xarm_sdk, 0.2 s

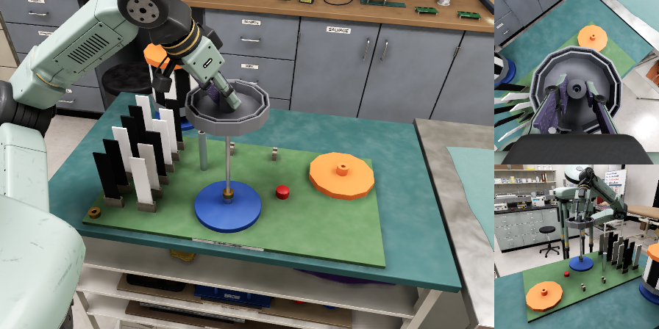R 644 -168 319, 44 -32 -84, -59 -81 0, 29. Base. Camera 43 -368 693, 73 19 -65, 27 -96 3
arm.set_servo_cartesian([643.9, -167.7, 319.0, 179.7, -33.0, -35.8])
arm.set_gripper_position(207)
base.move(0.0, 0.0, 0.0)

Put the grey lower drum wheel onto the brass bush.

arm.set_servo_cartesian([643.9, -167.7, 309.0, 179.5, -32.5, -35.7])
arm.set_gripper_position(0)
